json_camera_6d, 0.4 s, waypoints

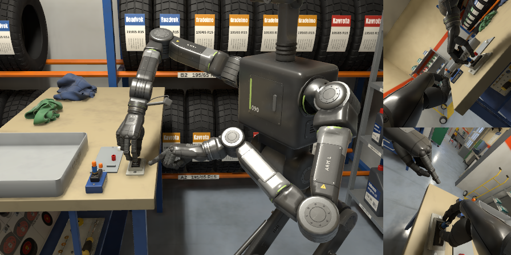R -186 93 1188, -1 93 37, -26 36 -90, 21, tips 15 29 124, 23 65 125, 6 65 125, -10 41 66, -21 40 59. L -73 139 1064, -56 81 16, 82 57 4, 0, tips 32 -78 95, 28 -106 124, 5 -40 64, -10 -38 59, -22 -37 55. Base. Camera 580, 1 -93 -37
{"right": {"position": [-0.186, 0.093, 1.188], "rotation": [0.965, 0.109, -0.238, -0.261, 0.358, -0.897], "gripper": 0.021, "thumb": [0.015, 0.029, 0.124], "index": [0.023, 0.065, 0.125], "middle": [0.006, 0.065, 0.125], "ring": [-0.010, 0.041, 0.066], "little": [-0.021, 0.040, 0.059]}, "left": {"position": [-0.073, 0.139, 1.064], "rotation": [0.061, -0.158, 0.986, 0.824, 0.566, 0.040], "gripper": 0.000, "thumb": [0.032, -0.078, 0.095], "index": [0.028, -0.106, 0.124], "middle": [0.005, -0.040, 0.064], "ring": [-0.010, -0.038, 0.059], "little": [-0.022, -0.037, 0.055]}, "base": [0.000, 0.000, 0.000]}

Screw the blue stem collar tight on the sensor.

{"right": {"position": [-0.187, 0.093, 1.188], "rotation": [0.966, -0.081, 0.244, 0.256, 0.362, -0.896], "gripper": 0.021, "thumb": [0.015, 0.029, 0.124], "index": [0.023, 0.065, 0.125], "middle": [0.006, 0.065, 0.126], "ring": [-0.010, 0.041, 0.066], "little": [-0.021, 0.039, 0.060]}, "left": {"position": [-0.073, 0.140, 1.063], "rotation": [0.061, -0.156, 0.986, 0.823, 0.567, 0.039], "gripper": 0.000, "thumb": [0.032, -0.078, 0.094], "index": [0.028, -0.110, 0.122], "middle": [0.005, -0.040, 0.065], "ring": [-0.010, -0.038, 0.058], "little": [-0.021, -0.037, 0.056]}, "base": [0.001, 0.000, 0.000]}
